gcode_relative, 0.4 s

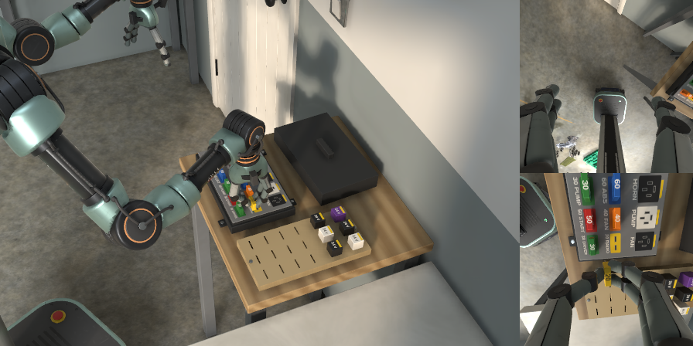R 472 -441 77, 7 -3 -100, 89 -44 8, 2, tips 0 -9 144, 12 10 146, -12 10 146. L 618 70 195, 0 0 -100, 0 -100 0, 126, tips 0 75 145, 12 -74 147, -12 -74 147. Base. Camera -318 -1155 1243, 53 46 -71, 66 -75 1

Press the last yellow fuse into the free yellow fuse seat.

T1 G91 G1 X22.1 Y19.3 Z-19.3 A-0.2 B-0.2 C0.0 S0.0
